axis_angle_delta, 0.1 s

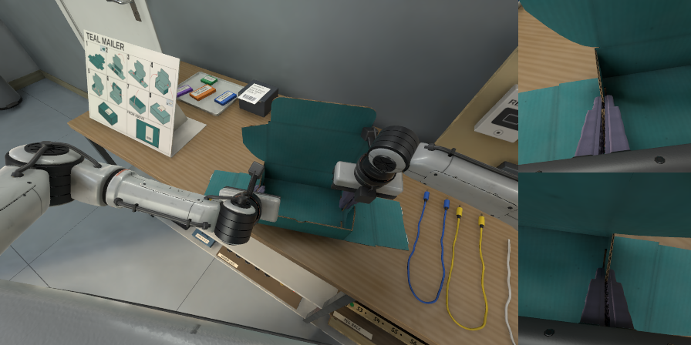R 480 -162 34, 19 -1 -98, -6 -100 0, 2. L 483 71 31, 72 -4 -69, -5 -100 0, 3. Base. Head 10 52. Camera 141 13 553, 61 11 -79, 17 -98 0

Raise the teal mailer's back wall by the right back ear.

right position: 0.3 0.1 -0.2; rotation: 0.02 0.98 0.20 0.5; gripper: 0.0
left position: -0.3 0.2 -2.1; rotation: 0.02 0.80 -0.59 1.2; gripper: 0.0
base: 0.0 0.0 0.0
head: -0.1 -0.1
